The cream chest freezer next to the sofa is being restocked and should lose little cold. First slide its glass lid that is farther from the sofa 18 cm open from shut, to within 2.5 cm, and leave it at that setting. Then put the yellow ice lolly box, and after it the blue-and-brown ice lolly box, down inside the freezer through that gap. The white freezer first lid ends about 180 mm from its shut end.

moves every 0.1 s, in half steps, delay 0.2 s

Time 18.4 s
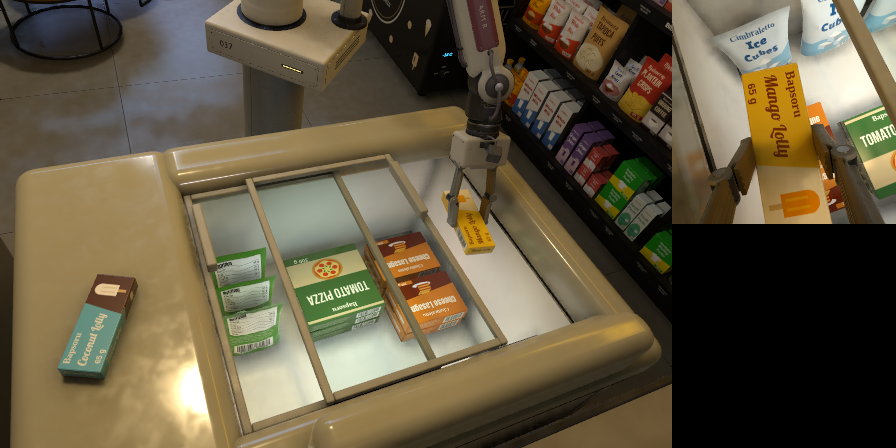C549 R592692424507591460402499481058

R499628502
R500626500
R500626500
R502624501
R502622501
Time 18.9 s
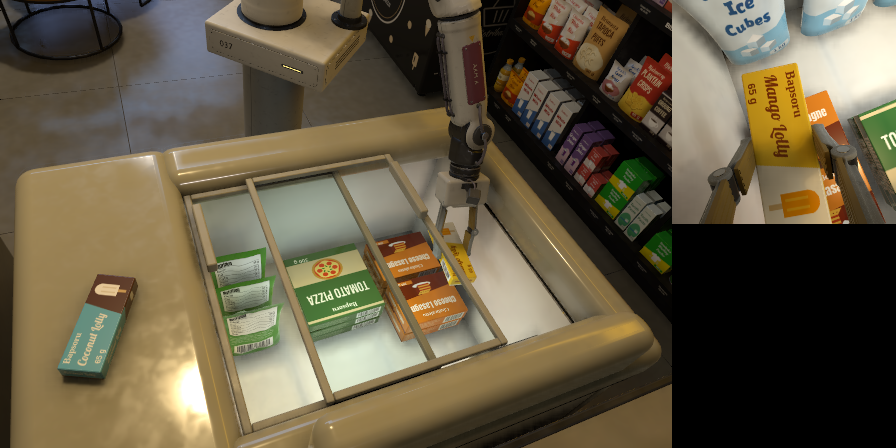C549 R592720424507591460402499481058

R502618501
R501606498
R501592498
R501570498
R501550498
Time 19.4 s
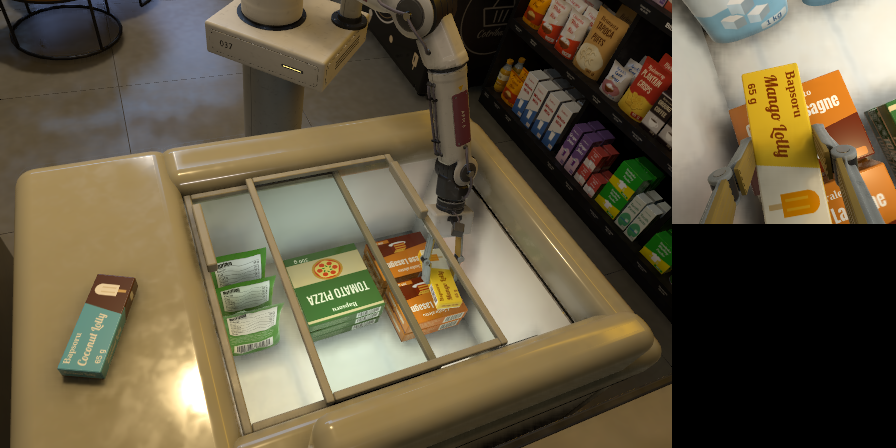C549 R592747424507591460402500481058

R501526498
hold
hold
R500500500500500500517
hold
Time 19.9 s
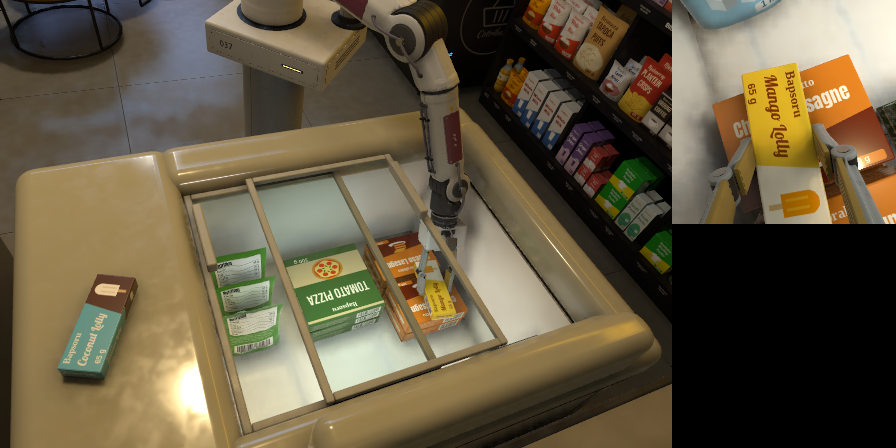C549 R592756424507591460402500481058

hold
hold
hold
hold
hold
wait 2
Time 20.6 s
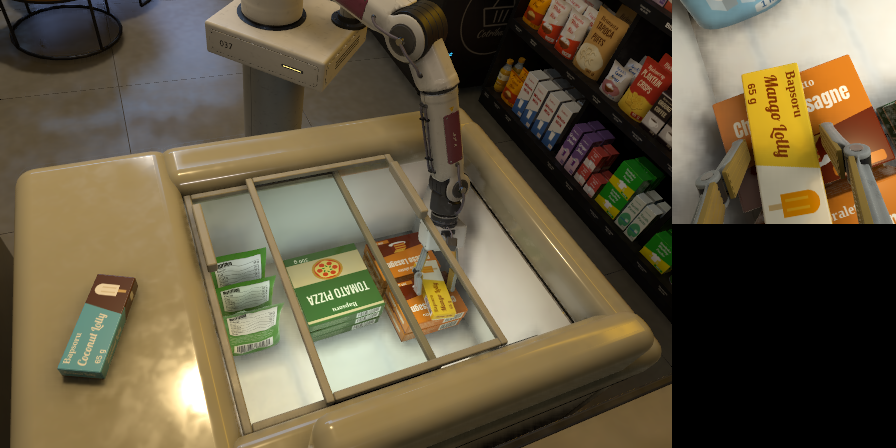C549 R592756424508591460402500481076

R500484500
R500460500
R501424498
R500396500
R500374500
R497362501
R497358501
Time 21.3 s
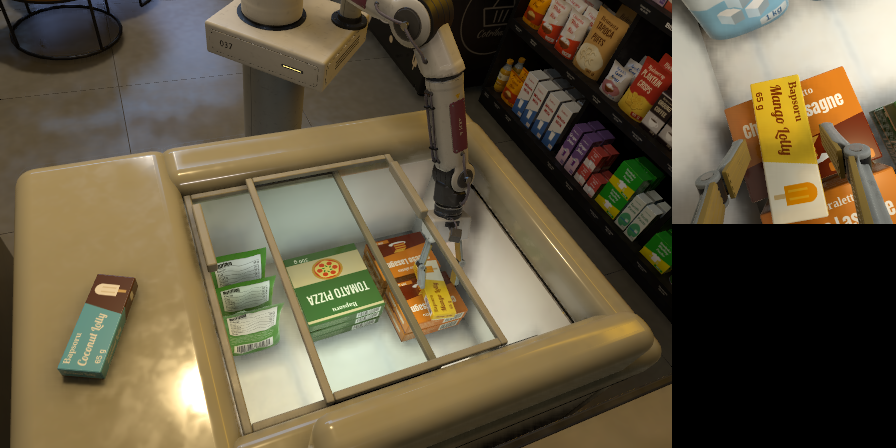C549 R592743424508591460402500481076

R496356501
R496358501
R497358501
R497358501
R499356502
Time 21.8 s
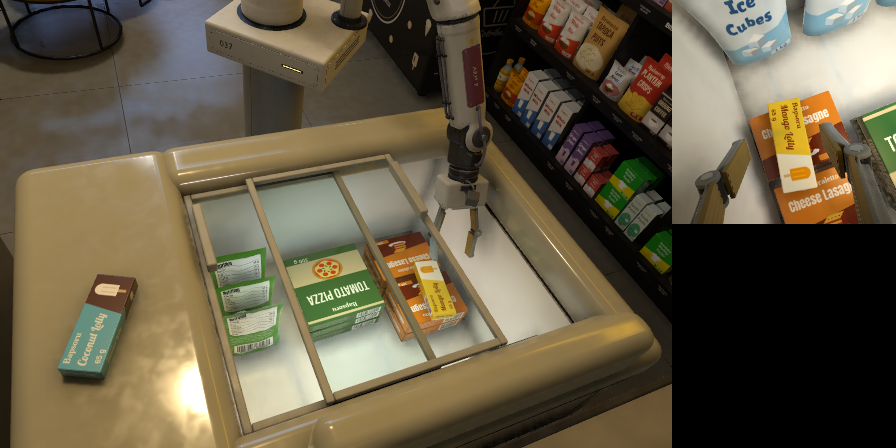C549 R592715424508591460402500481076

R497356501
R499358502
R496358499
R492360497
R474366489502502501500
